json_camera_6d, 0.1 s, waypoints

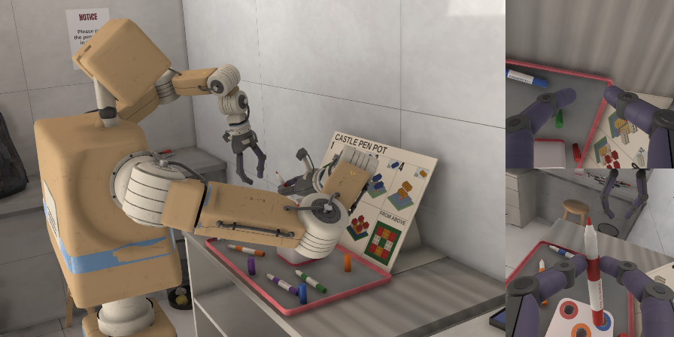R 83 44 1414, -51 10 85, 75 -43 50, 9, tips 0 -10 145, 0 15 147. L 6 25 1666, 26 90 36, 67 -44 60, 25, tips 0 21 146, 0 -20 146. Base. Camera 1439, -7 -96 -27
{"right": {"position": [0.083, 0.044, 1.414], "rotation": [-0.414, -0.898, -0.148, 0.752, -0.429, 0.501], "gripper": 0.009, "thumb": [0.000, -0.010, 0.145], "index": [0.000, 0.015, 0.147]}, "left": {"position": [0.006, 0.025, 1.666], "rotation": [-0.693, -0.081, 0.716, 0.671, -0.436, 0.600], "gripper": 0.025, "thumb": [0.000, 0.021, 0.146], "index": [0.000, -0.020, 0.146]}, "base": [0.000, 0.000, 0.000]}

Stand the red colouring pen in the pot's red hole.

{"right": {"position": [0.072, 0.062, 1.438], "rotation": [-0.082, -0.996, -0.045, 0.849, -0.094, 0.521], "gripper": 0.000, "thumb": [0.000, -0.002, 0.142], "index": [0.000, 0.002, 0.141]}, "left": {"position": [0.006, 0.026, 1.666], "rotation": [-0.688, -0.078, 0.721, 0.676, -0.430, 0.598], "gripper": 0.024, "thumb": [0.000, 0.021, 0.146], "index": [0.000, -0.020, 0.147]}, "base": [0.000, 0.000, 0.000]}
